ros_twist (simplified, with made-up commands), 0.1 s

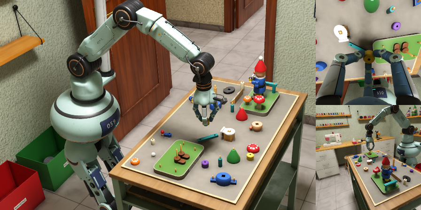R 576 8 149, 3 0 -100, -64 -77 -2, 23, tips 0 -18 146, 18 10 146, -18 10 146. Base. Camera 1229 -1314 1126, -47 71 -52, 86 51 -9

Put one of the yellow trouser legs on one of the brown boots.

twist: {linear: {x: -0.098, y: -0.265, z: 0.020}, angular: {x: 0.00, y: 0.01, z: -0.04}}
gripper: {position: 0.008}
thumb: {thumb_x: 0.000, thumb_y: 0.000, thumb_z: 0.000}
index: {index_x: 0.000, index_y: 0.000, index_z: 0.000}
middle: {middle_x: 0.000, middle_y: 0.000, middle_z: 0.000}
cmd_vel: {linear: {x: 0.000, y: 0.000}, angular: {z: 0.00}}
